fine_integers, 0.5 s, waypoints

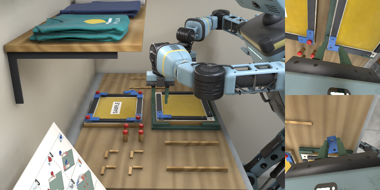R 405 -345 104, 1 -1 -100, -96 -29 -1, 25. L 538 16 118, 0 -1 -100, -100 1 0, 40. Base. Camera 587 1230 655, 2 -92 -39, -100 -2 -1
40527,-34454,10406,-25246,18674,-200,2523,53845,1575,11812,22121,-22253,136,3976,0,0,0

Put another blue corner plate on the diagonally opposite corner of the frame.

37147,-26486,10302,-30938,5372,-185,46,53834,1582,11842,22121,-22249,145,3976,-2,8,2
